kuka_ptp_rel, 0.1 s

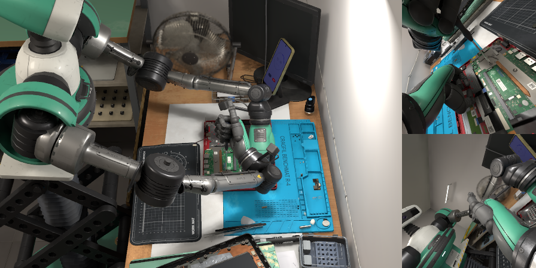R joints 77 19 -104 48 15 105 161, 425 -25 221, -91 19 35, 26 96 14, 0, tips 54 100 77, 23 46 56, 5 45 53, -12 42 46, -29 41 44. L joints 54 4 -34 57 60 -81 -69, 555 -10 10, 0 1 -100, 6 100 1, 1, tips 18 -35 106, 18 -59 108, 7 -43 74, -10 -40 65, -21 -39 59. Torso joints 226. Base. Camera 439 -1183 1246, -2 73 -68, 100 -3 -6

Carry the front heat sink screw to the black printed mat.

R: PTP_REL {A1 0.00, A2 -0.05, A3 0.00, A4 -0.06, A5 0.00, A6 0.00, A7 0.02}
L: GRIP(2.7)
